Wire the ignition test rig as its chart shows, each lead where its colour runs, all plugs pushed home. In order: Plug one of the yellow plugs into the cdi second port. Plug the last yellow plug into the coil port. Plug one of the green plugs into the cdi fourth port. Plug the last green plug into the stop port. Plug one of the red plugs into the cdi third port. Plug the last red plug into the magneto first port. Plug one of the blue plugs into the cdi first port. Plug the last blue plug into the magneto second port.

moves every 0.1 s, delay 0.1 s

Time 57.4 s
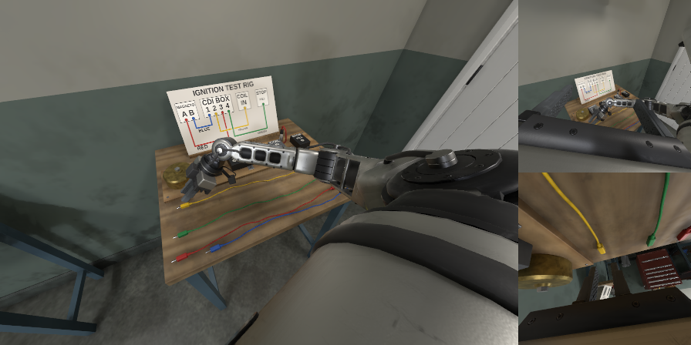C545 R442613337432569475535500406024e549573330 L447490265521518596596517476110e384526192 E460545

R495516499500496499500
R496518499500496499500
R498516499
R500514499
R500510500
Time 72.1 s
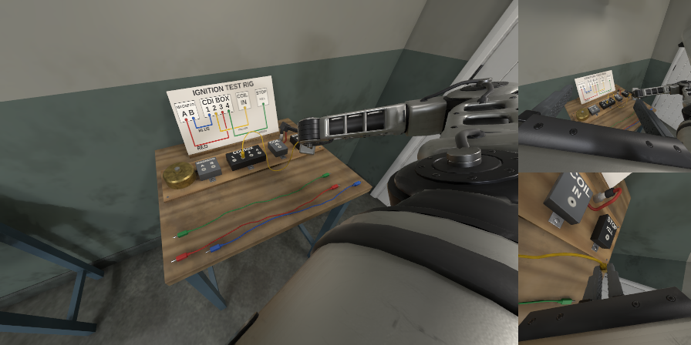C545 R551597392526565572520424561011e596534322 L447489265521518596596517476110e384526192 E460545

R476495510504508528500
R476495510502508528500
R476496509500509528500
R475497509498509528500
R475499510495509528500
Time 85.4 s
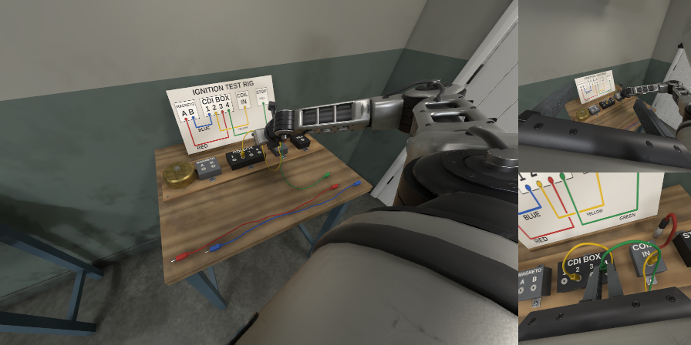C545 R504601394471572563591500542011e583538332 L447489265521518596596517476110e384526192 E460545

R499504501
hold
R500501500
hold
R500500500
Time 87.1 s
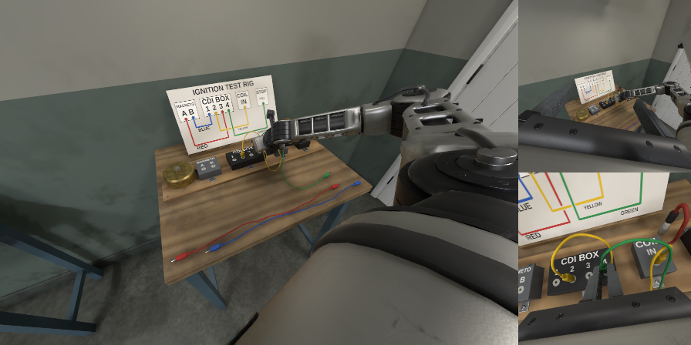C545 R503607394470571564591500542011e581540333 L447489265521518596596517476110e384526192 E460545

R501509498
R501510498
R501510498
R501512498
R501514498
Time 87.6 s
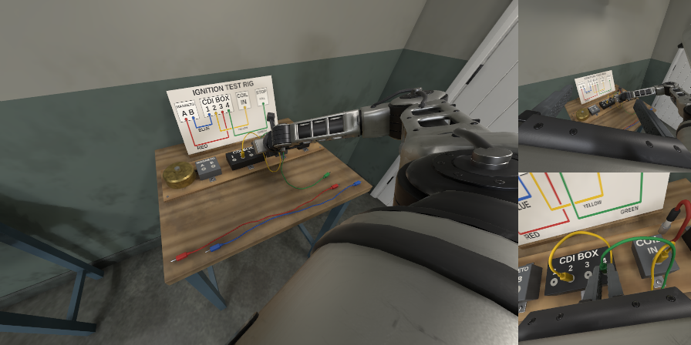C545 R503609395470570565591500542011e581541333 L447489265521518596596517476110e384526193 E460545

R501516498
R501514498
R501517498
R501519498
R500502501499500500500
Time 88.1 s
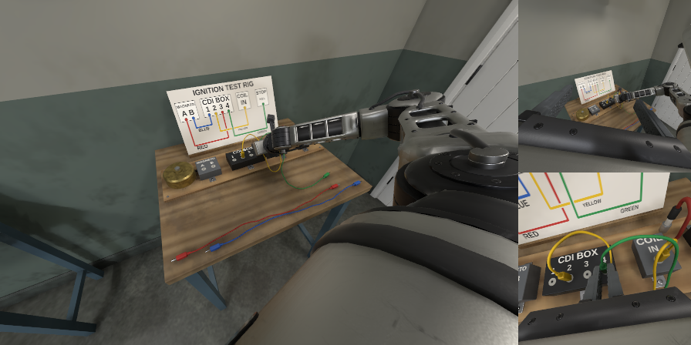C545 R503610395469569566591500542011e580542334 L447489265521517596596517476110e384526193 E460545

R500502500498500499500
hold
hold
hold
hold
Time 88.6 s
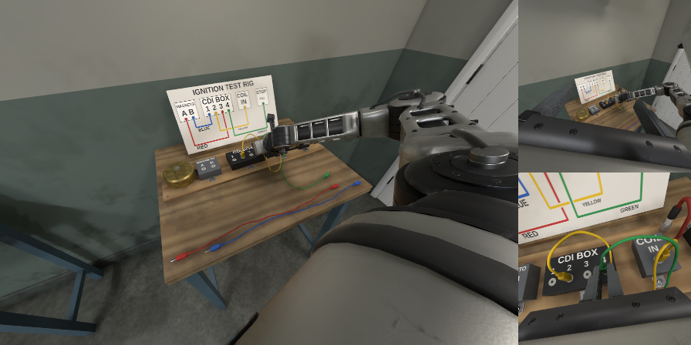C545 R503610394470570565591500542011e581542333 L447489265521518596596517476110e384526193 E460545

R501501498498500499500
R501500498
hold
hold
R500499500500500500500
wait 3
R500499499500500500511
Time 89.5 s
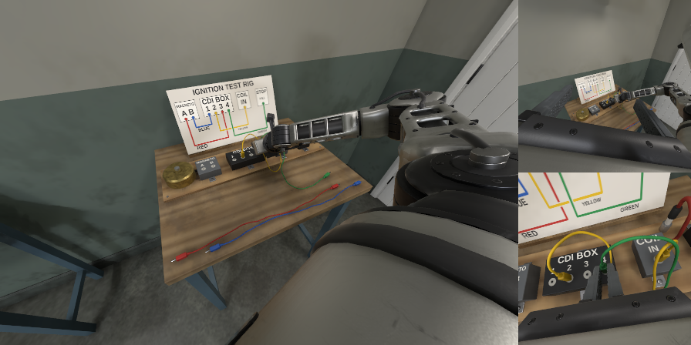C545 R503610394470571564591500542011e580542333 L447489265521518596596517476110e384526192 E460545

hold
R501500500
hold
R502498497
R506489488
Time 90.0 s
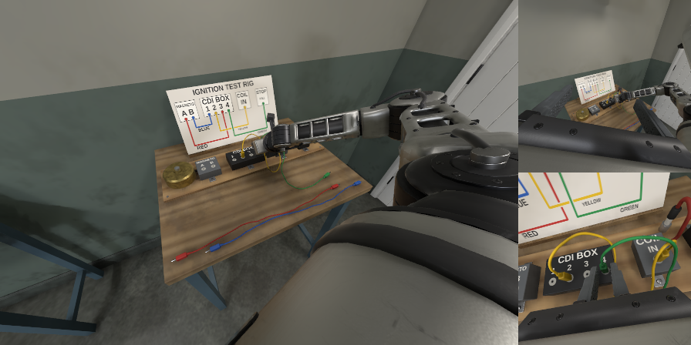C545 R504610394470571564591500542022e581542333 L447489265521518596596517476110e384526192 E460545

R509480481501499496500
R511477480504495487500
R513479480507491480500
R516483481507489477500
R520488482506489475500
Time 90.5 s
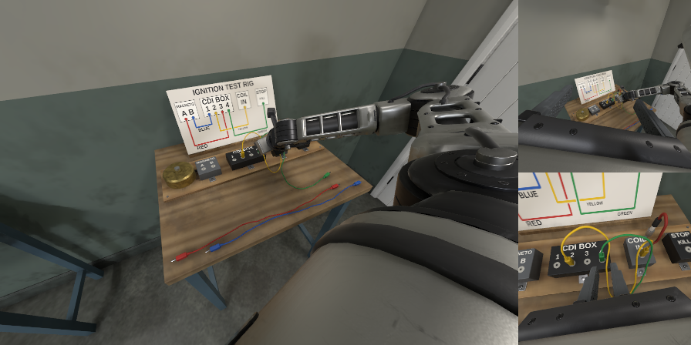C545 R509600385478571566586482548022e587538329 L447489265521518596596517476110e384526192 E460545

R523492484505489474500
R526496485504489475500
R527500487502489475500
R528504488501489474500
R527505488499489474500
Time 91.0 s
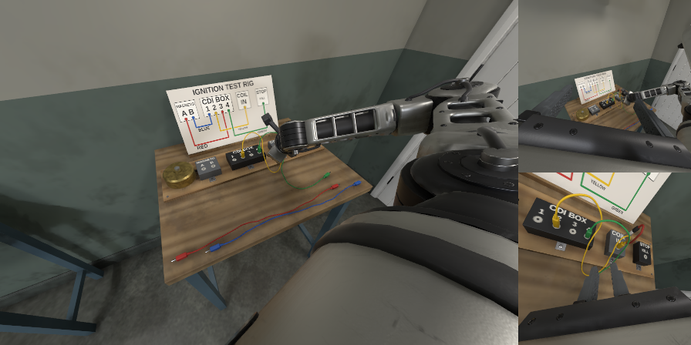C545 R522596376497571570555443561022e591535326 L447489265521518596596517476110e384526193 E460545

R527504489498490475500
R527504489496490475500
R527504489495489475500
R527503489494489475500
R527504488492489475500
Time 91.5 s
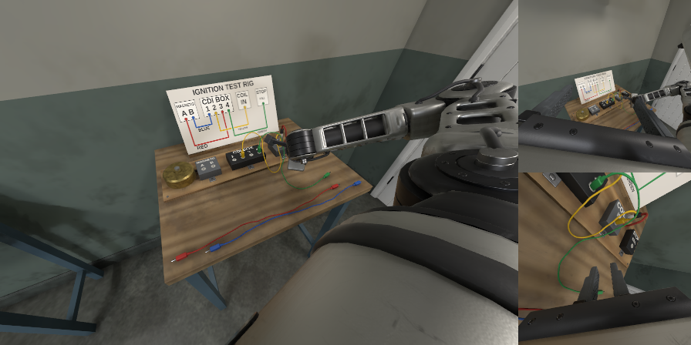C545 R537598370518571568509430571022e595534323 L447489265521518596596517476110e384526192 E460545

R527505488490490476500
R527504490489490477500
R527505491488489478500
R527507493487489478500
R526509496486490478500
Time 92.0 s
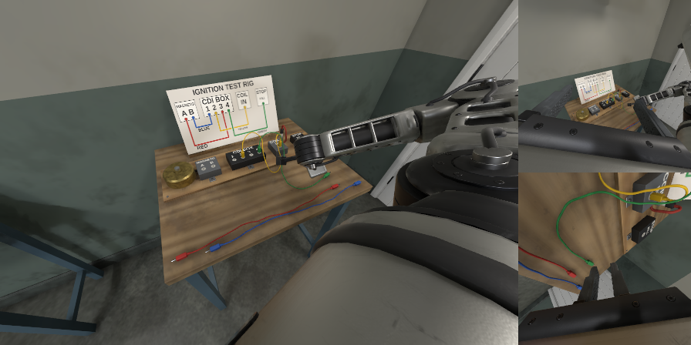C545 R552601364536571560464451579022e598533320 L447489265521518596596517476110e384526192 E460545

R524512501485490480500
R522515508483490481500
R519516511484491483500
R515514512489494489500
R512511510494496494500
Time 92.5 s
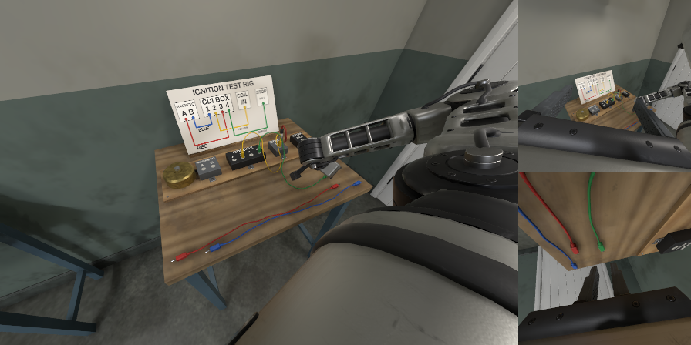C545 R565608366553570548438493578022e597534321 L447489265521518596596517476110e384526192 E460545

R507507506
R504504503
R502502502
hold
hold
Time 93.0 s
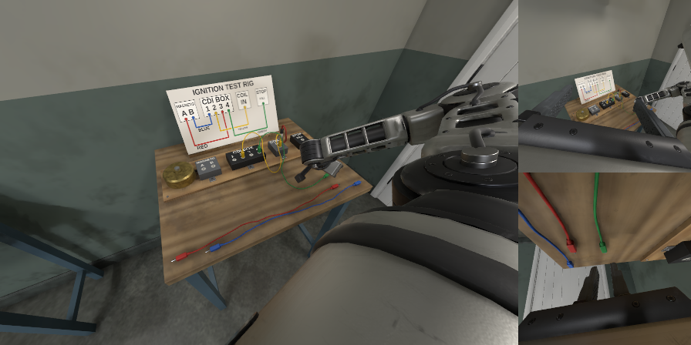C545 R569611369555570546435501576022e596535322 L447489265521518596596517476110e384526192 E460545

hold
hold
R501506502
R502512504500501500500
R502516505
R502517504
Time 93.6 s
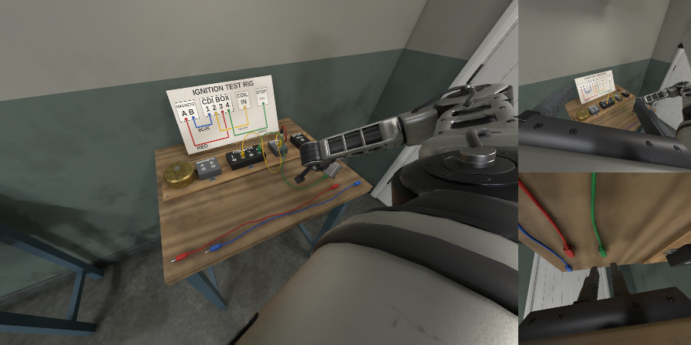C545 R570615370555570546435501576022e595536323 L447489265521518596596517476110e384526192 E460545

R501517502500500501500
R500514500
R500510500
R500506500e496500504
hold
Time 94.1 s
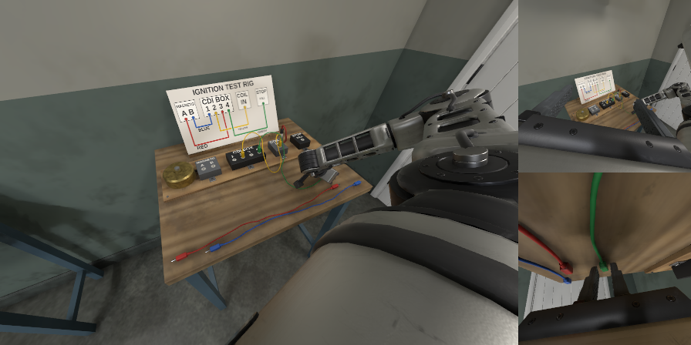C545 R570623371555570546436501576022e592539325 L447489265521518596596517476110e384526192 E460545

hold
hold
R500500500500500500478
hold
hold
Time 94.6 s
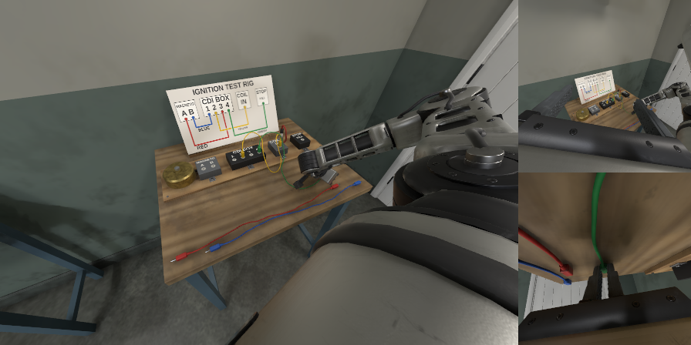C545 R570623371555570546436500576011e592538326 L447489265521518596596517476110e384526193 E460545

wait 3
R498490498502501501500
R496479496505504504500
R496473495512508509500
R496473495518511513500
R496473496519513516500
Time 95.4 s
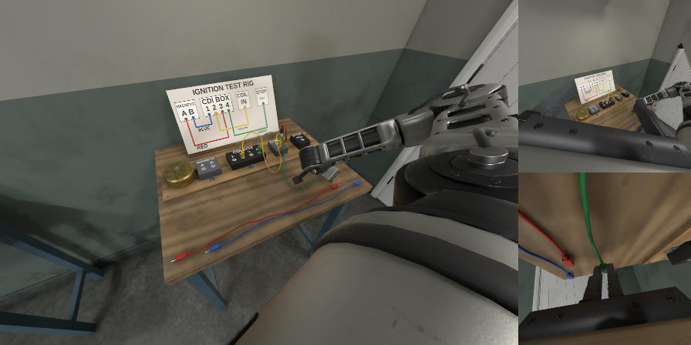C545 R568615369553569549441488580011e595535323 L447489265521518596596517476110e384526193 E460545

R495473499519513518500
R494474504518513519500
R493477509517512519500
R494482515516512520500
R494486521515512521500
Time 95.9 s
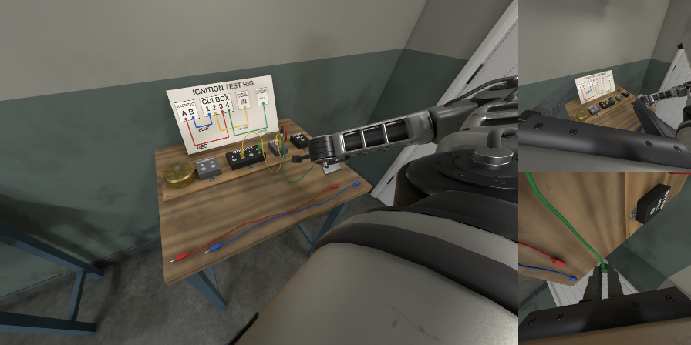C545 R565601370543566561473445579011e602531315 L447489265521518596596517476110e384526193 E460545

R494490524514512523500
R495494526513512523500
R495496527512511524500
R494496527511511525500
R494496526509512525500
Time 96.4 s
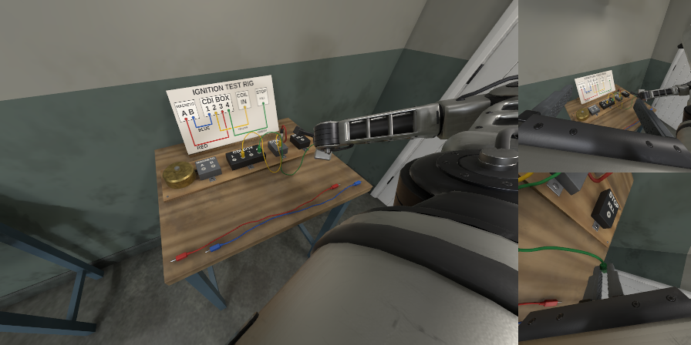C545 R562596384530565570520424562011e603530313 L447489265521518596596517476110e384526193 E460545

R493497526507511525500
R493496527506511526500
R494496527504512526500
R494496527503512526500
R493497527502512526500
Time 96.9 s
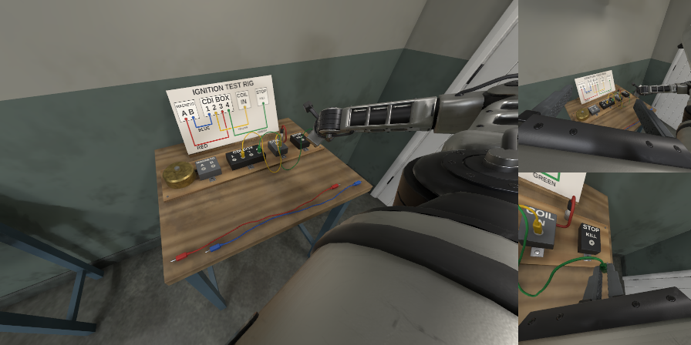C545 R559594399514566573567439542011e602530315 L447489265521518596596517476110e384526193 E460545

R493500527500513526500
R493503526499513525500
R492510523498513525500
R493517518497513524500
R495519512497509518500
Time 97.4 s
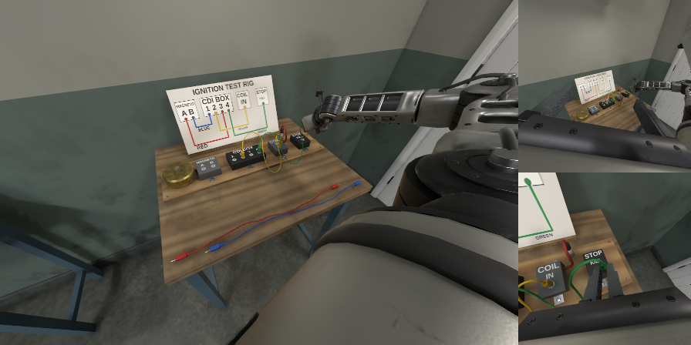C545 R555595413498570572596481521011e598532320 L447489265521518596596517476110e384526193 E460545

R496518508498505510500
R497513505499503504500
R499508502
R500504501500500500500
R500502500
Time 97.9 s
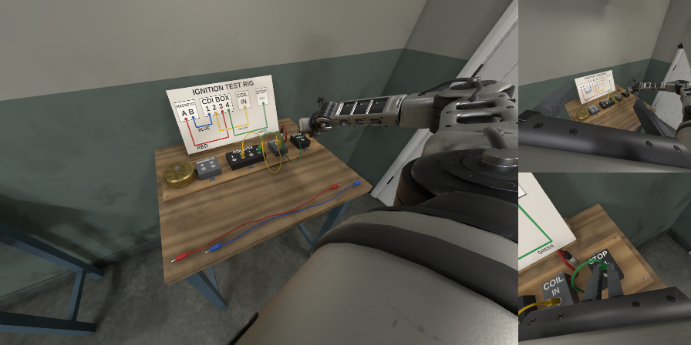C545 R553603418492571570599500511011e594534324 L447489265521518596596517476110e384526192 E460545

hold
hold
hold
hold
hold
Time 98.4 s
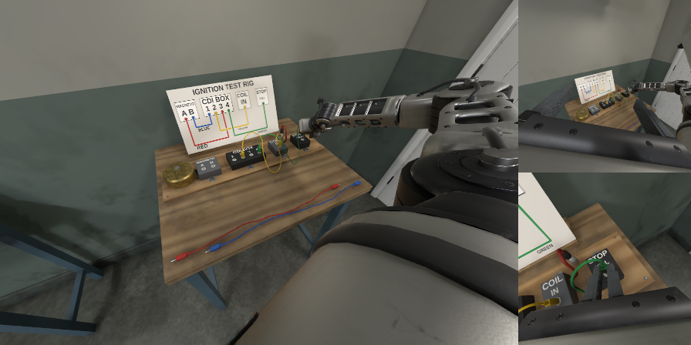C545 R553604418492571570599500511011e593535324 L447489265521518596596517476110e384526193 E460545

R499501499
R499503499
R499505499
R500506500
R500506500
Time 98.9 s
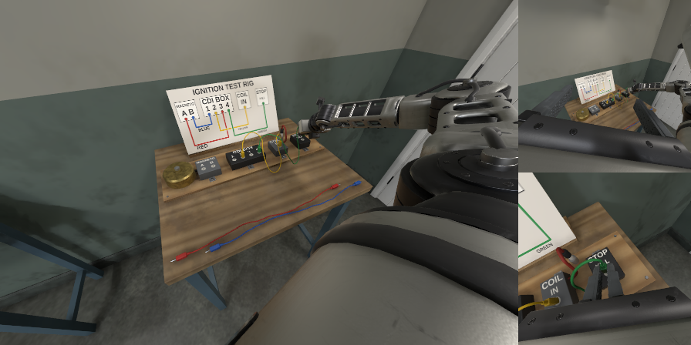C545 R552605417492571570599500511011e593535325 L447489265521518596596517476110e384526193 E460545

R500506499
R500505499
R500507498
R500508498
R500509498
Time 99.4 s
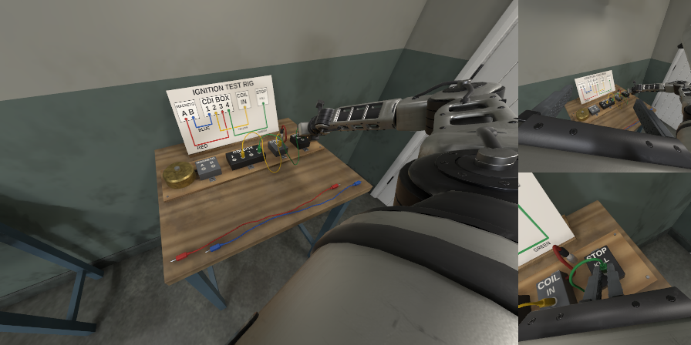C545 R553607417492570571599500511011e592536325 L447489265521518596596517476110e384526193 E460545

R500509498e497499504
R500511498
R500512498
R500514498
R500516498
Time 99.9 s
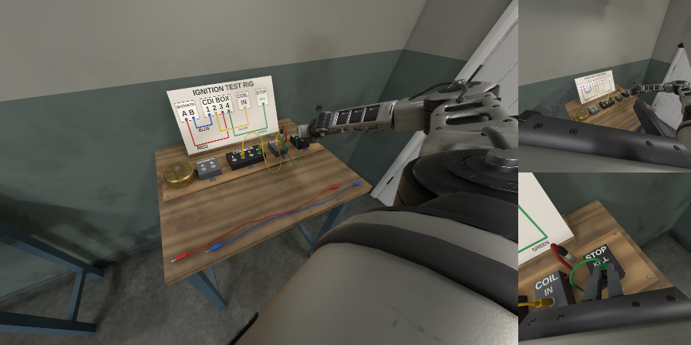C545 R553609418492569572599500511011e592536326 L447489265521517596596517476110e384526193 E460545

R500517498
R500517498
R500520498
R500503502500500500500
R500503502499500500500
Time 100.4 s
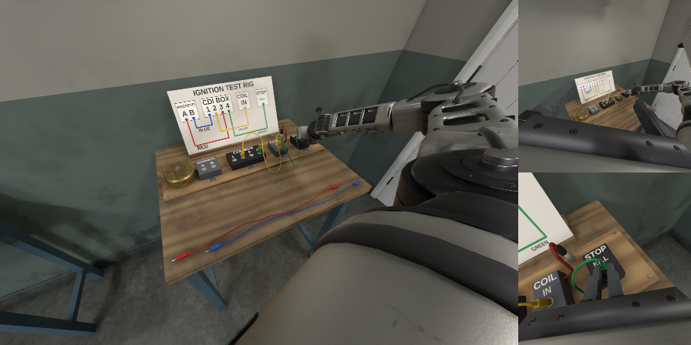C545 R553610418492569572599500511011e591536327 L447489265521517596596517476110e384526193 E460545

hold
hold
hold
hold
R500502502
R500501502
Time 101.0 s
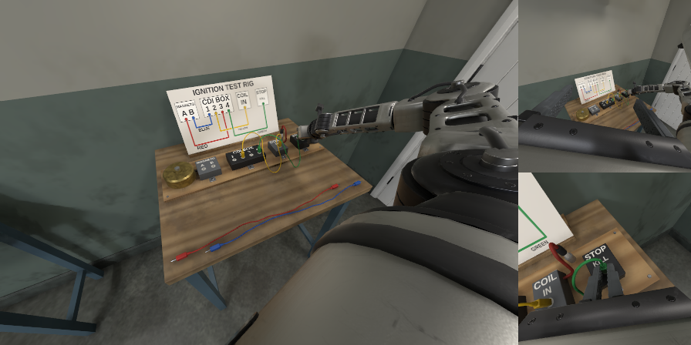C545 R553610418492569572599500511011e592536326 L447489265521518596596517476110e384526193 E460545

R500500502
hold
hold
R500500500500500500500
hold
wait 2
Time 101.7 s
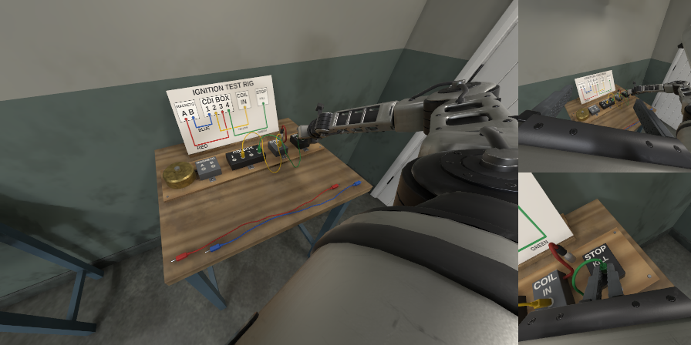C545 R553610417492570571599500511011e592536326 L447489265521518596596517476110e384526192 E460545

R500500500500500500511
hold
hold
hold
R501497497
R502488489
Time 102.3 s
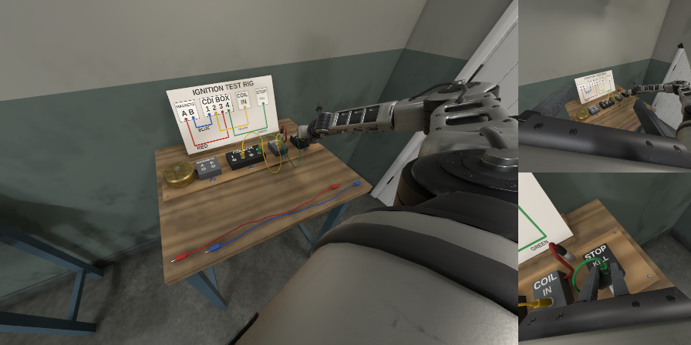C545 R553610417492570571599500511022e592536326 L447489265521518596596517476110e384526192 E460545

R503481482501498496500
R504479478502494486500
R504480477502491479500
R504483475500490475500
R504488474499489474500
